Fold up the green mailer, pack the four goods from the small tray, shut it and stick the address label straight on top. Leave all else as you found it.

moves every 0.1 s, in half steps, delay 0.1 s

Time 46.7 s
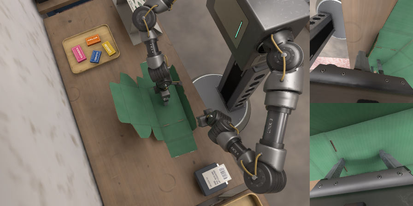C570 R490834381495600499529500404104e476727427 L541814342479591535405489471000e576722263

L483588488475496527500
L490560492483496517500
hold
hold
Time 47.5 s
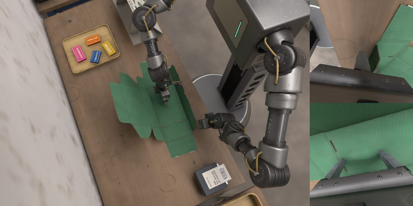C570 R490834381495600499529500404104e476727427 L539829339462590521409469472000e583735268

hold
L497504497500500500500
hold
hold
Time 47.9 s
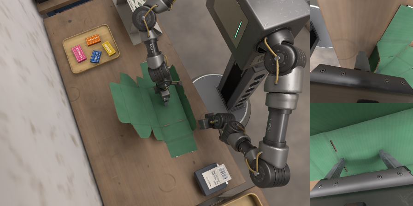C570 R490834381495600499529500404104e476727427 L539830339462590521409469472000e583736268

hold
L472506496499500502500
L450510493499500504500
L436508488
L439502487499500497500
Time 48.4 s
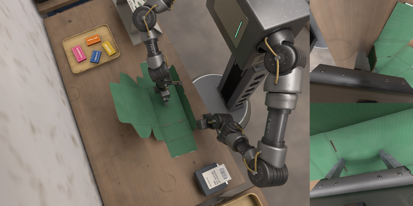C570 R490834381495600499529500404104e476727427 L535830339461590520410467472000e581736269

L442498490497498490500e432484508
L442496496497498484500
L443498505497498480500
L444498514495496477500
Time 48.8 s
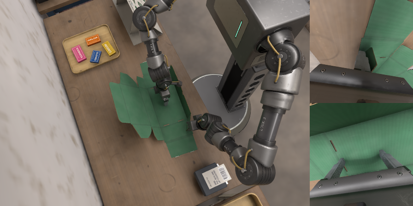C570 R490834381495600499529500404104e476727427 L524830337465592519408471472000e568734270

L451498525493496476500
L458500534492498474500
L468502544492498474500
L480502550494498475500
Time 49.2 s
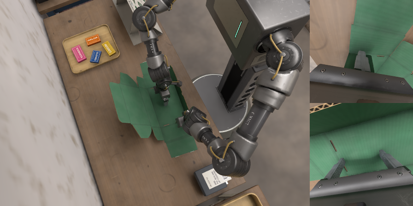C570 R490834381495600499529500404104e476727427 L515830342480597515406485471000e548733279

L495504556497500478500
L507506553498500482500
L506504536
L499502508
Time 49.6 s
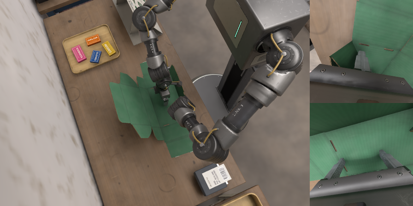C570 R490834381495600499529500404104e476727427 L514830353494599512404498471000e534734291

L491500461501500498500e510482478
L486498421501500498540e527470454
L485496397498500499540e540464442
L491490399497502501540e543464443
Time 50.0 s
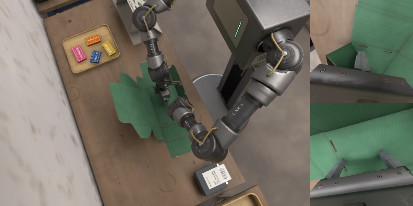C570 R490834381495600499529500404104e476727427 L513829347496599511404499470002e535731288

L485466410499512510540
L478444424500520519540
L457444436502524518540
L437460444504522512540
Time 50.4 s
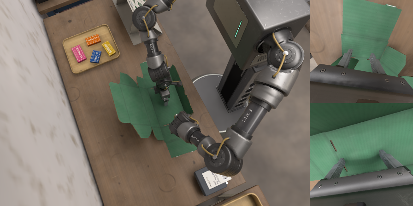C570 R490834381495600499529500404104e476727427 L510823329490599510403493477060e545723276

L417484454504518501536
L411498462504512495500
L438502478
L476504489501502498500
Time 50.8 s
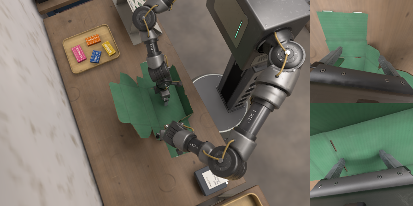C570 R490834381495600499529500404104e476727427 L496817320488598515401490490110e543717275

L497504497
hold
hold
hold
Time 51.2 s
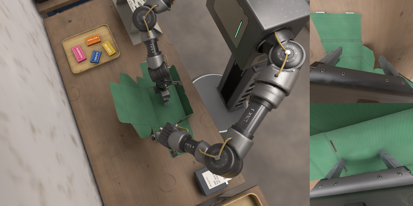C570 R490834381495600499529500404104e476727427 L494817319489598515401490491110e542717276

hold
L496504499
hold
L494504498
hold
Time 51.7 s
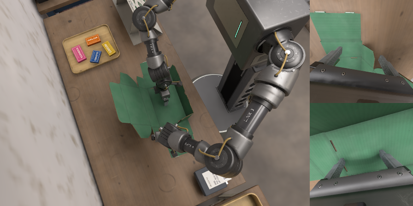C570 R490834381495600499529500404104e476727427 L493817319489598515401490491110e542717276

hold
hold
L494522500
L490540505
L493552508e484526520
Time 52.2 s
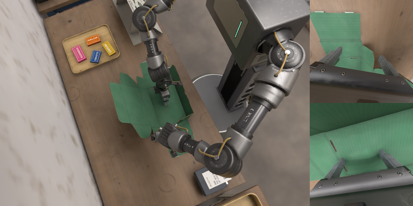C570 R490834381495600499529500404104e476727427 L493818319489598515401490491110e541718276

L499544510
L515524512
L530498513501500498500
L538484513
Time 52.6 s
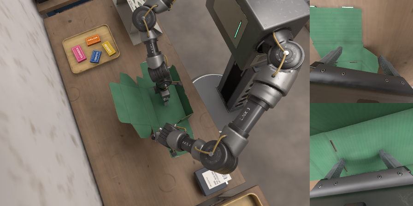C570 R490834381495600499529500404104e476727427 L494826321489598515401490491110e540722279

L538482518
L534484525501500496500
L528484529
L520484535501502496500
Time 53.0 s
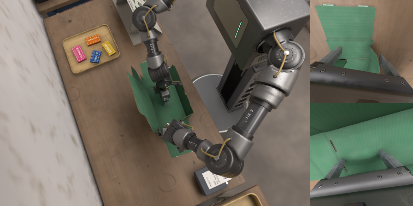C570 R490834381495600499529500404104e476727427 L502822325490598515401491490110e543721276

L512486538501500496485
L502494541501496496500
L497502544499492496478
L499514544498486495500
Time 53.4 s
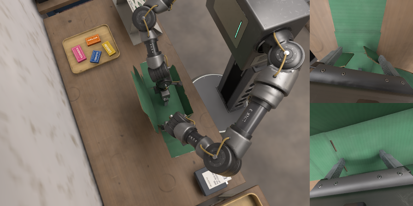C570 R490834381495600499530500404104e476727427 L505819333492598515401494489102e541721278

L499522544496480494506
L494530540496478492500e464524542
L488536540500478489519e462524546
L485540537501486492500
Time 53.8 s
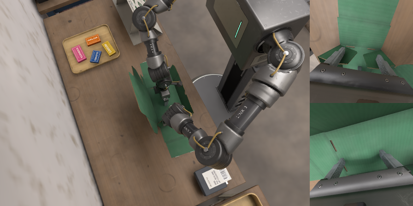C570 R490834381495600499530500404104e476727427 L505822340493599512402496479094e535725285

L484540534
L481538536498500499500
L477532534
L483520524498500499500
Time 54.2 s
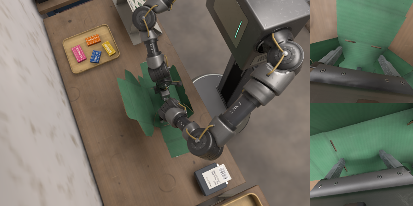C570 R490834381495600499530500404104e476727427 L503830349496599511404500471110e529731293

L490510509
hold
L498502493500500500490
L509500475501500498490
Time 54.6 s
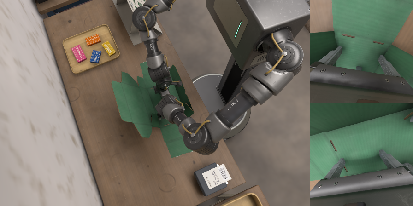C570 R490834381495600499530500404104e476727427 L501832352497599510404500471110e527733297

L517498453501500498490
L521502435498500499500
L520506431496500499489
L518508430496500499500
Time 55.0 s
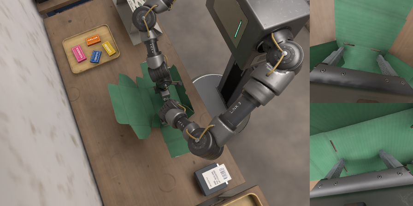C570 R490834381495600499530500404104e476727427 L504832345497599510404500471100e531731291

L516508429496500499500e530484464
L516508429494500498500
L516506436
L511506457
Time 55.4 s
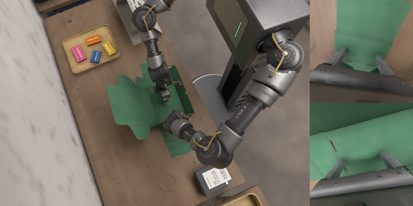C570 R490834381495600499530500404104e476727427 L508833331497600506404499471089e538729284

L502504482499500497500
hold
L496502501
hold
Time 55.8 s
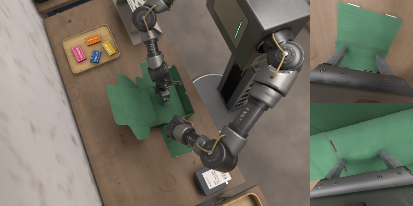C570 R490834381495600499530500404104e476727427 L510833326498600505404500471089e540728282

hold
hold
L499502497
hold
hold
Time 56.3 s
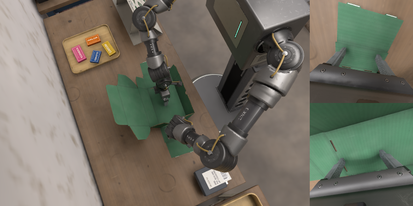C570 R490834381495600499530500404104e476727427 L510833326499600505404500471089e540728282

hold
L497506497
L496512499
L496516499
L496516499
L498518499
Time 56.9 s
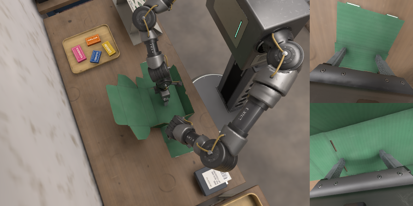C570 R490834381495600499530500404104e476727427 L510834326498600505404500471088e540728282

hold
R502534501
hold
hold
R506492508501504498460 L498520499
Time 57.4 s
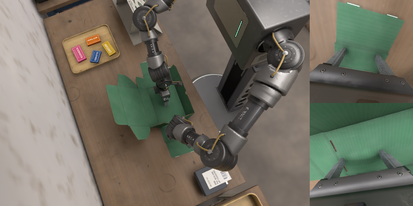C570 R490834381495600498530500404104e476727427 L510834326498600504404500471088e540728282

R509454516501510498460 L498522499
R505434529499530497460 L499524497
R504438544499548496460
R503452552500560494460 L499522497
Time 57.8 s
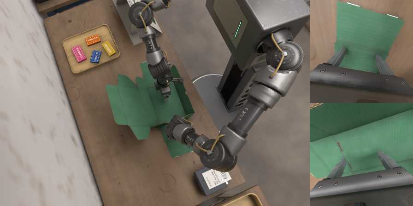C570 R492826385496600499520500402087e472723430 L510834326498600504404500471088e540729282

R503456552500562494460e469480553
R507460551498562493460e472486556
R514466550496560492460 L499524497
R521472548493562491471
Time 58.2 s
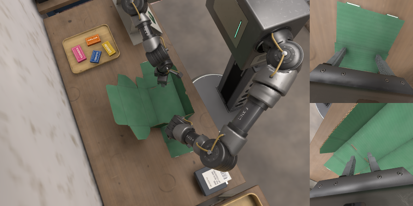C570 R494817396499600499478498402029e465720442 L510834326499600504404500471088e540729282

R524478547489560490500
R527482544484560490500
R528486542484558490500
R532488541482558490500
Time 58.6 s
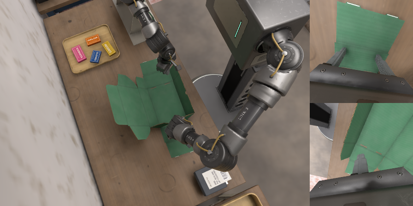C570 R498811405502600492444494417000e461722457 L510834326499600504404500471088e540729282

R537494539481556487500
R556504541474552482500e516548610
R567518545468546482500e542574646
R557542537470534494500e571598648
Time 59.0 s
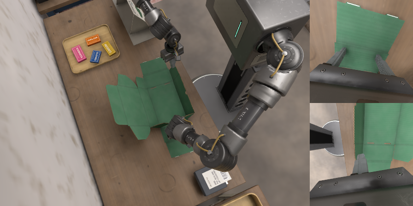C570 R508809415504596474413491452000e462728476 L510834326499600504404500471088e540729282

R536564525480524510500e595610633
R509574510493514521500
R490572499501508528500
R479568488502502530500
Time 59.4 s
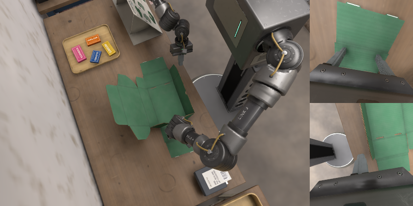C570 R517820421495591460406482471000e478748500 L510834326499600504404500471088e540729282

R467556486504500525500e564550529
R448538479500500517500e526522505
R435516468500500506500
R432504470503500499500
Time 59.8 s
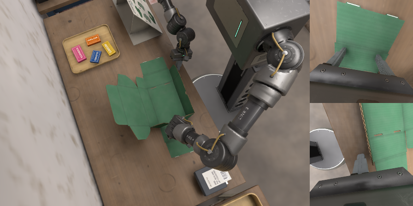C570 R511831419480590461410468472000e489757505 L510834326499600504404500471088e540729282

R438496465510502491500
R446496460515502486500
R457496449521502482500
R469500443524502481500
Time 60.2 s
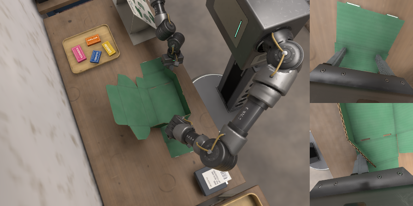C570 R500830412483592466408473472000e483755495 L510834326499600504404500471088e540729282

R487500436524504479500e472484369
R504502436524502479500e479478367
R522502438521502482500e483470375
R538504446516500484500e494472392
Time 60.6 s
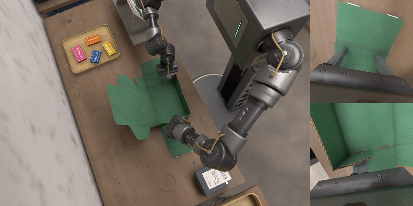C570 R497830401496598481405490471000e477752471 L510834326499600504404500470088e540729282

R533504461510500489500
hold
R480502514
R449498548500500500540
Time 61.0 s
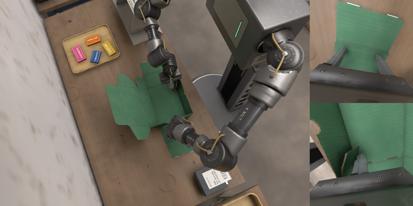C570 R503831394503599488404500471000e477749456 L510834326498600505404500470088e540729282

R430494571502498501540
R428490578502498501540
R436470567497490508540
R438446555490480516540
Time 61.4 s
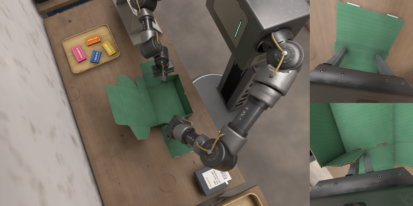C570 R492829406503599489405499470022e472745469 L510834326499600504404500470088e540729282

R431442528488476515540
R416460509493480508540e476452543
R404484489498484499540e479460512
R400502477500486494530e482470490
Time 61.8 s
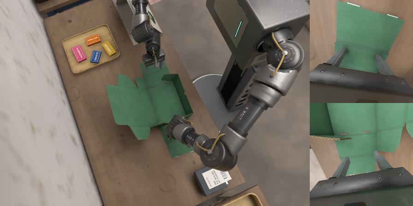C570 R478819414496598482410488457080e467736483 L510834326499600504404500470088e540729282

R427508478500492494500
R464504487
hold
hold
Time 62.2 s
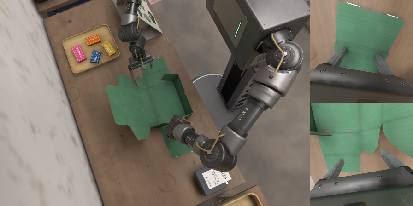C570 R464819411500598482413491452110e464732481 L510834326499600504404500470088e540729282

hold
hold
hold
R495504496
R494506494
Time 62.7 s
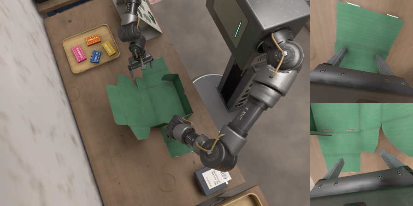C570 R464819411500598482413491452110e464732481 L510834326499600504404500470088e540729282

hold
hold
hold
R496520492
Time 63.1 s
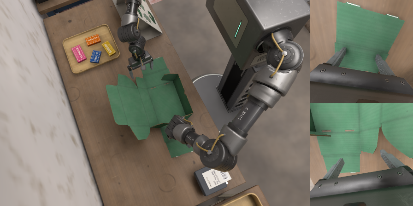C570 R463819411500598482413491452110e464732481 L510834326499600504404500470088e540729282

R496538488
R501546485
R508540488
R522518497
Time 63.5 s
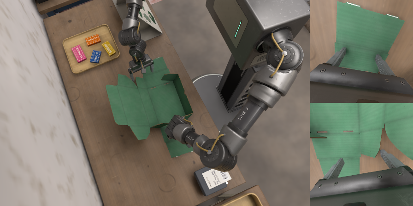C570 R464826409500598482413491452110e466736479 L510834326499600504404500470088e540729282

R533492503501500498500
R538478505
R540478501
R540480495501498496500
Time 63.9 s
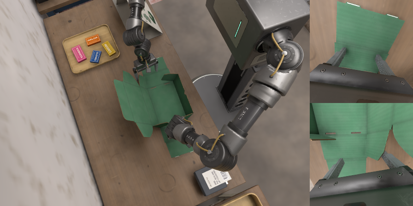C570 R471824410500598482413491452110e467737480 L510834326499600504404500470088e540729282

R541482487
R536482477501498496500
R530484468501500496485
R527494465503504497500
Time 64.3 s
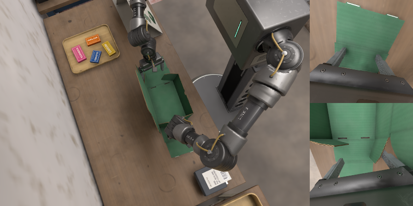C570 R479820408502598482413493452110e467737478 L510834326499600504404500470088e540729282

R530504462505510498478
R534516465504514499500e509512450
R534524465505518498500e508508448
R525530464506520496500e507502443
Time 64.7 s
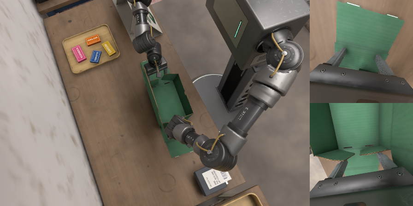C570 R484820402502599484410495457088e468739469 L510834326499600504404500470088e540729282

R515532459507522492507e512506441
R509536457505514493500
R506540458503506497522
R505538457
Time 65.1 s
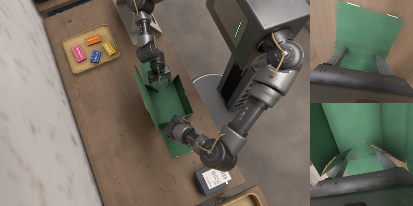C570 R489827394504599488405500470095e470740459 L510834326499600504404500470088e540729282

R503532456504500501500
R501520468
R499510485
hold
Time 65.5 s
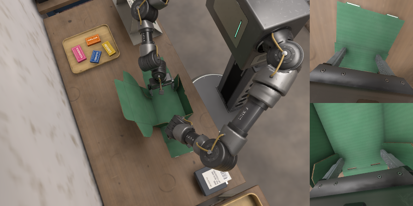C570 R490832388503599490405500470109e474743450 L510834326498600504404500470088e540729282

R497502503500500500490
R492500523501500498490
R488498547501500498478
R480500567504500499500
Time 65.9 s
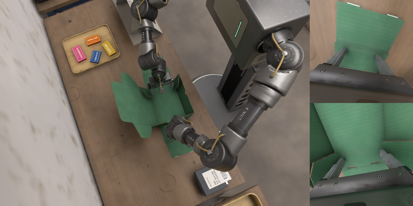C570 R490832391503599490405500470099e474743451 L510834326498600505404500470088e540729282

R477496572508500503518
R477474560509500503500e475468529
R482448538510500501500e463438504
R486424521510500501500e454406480
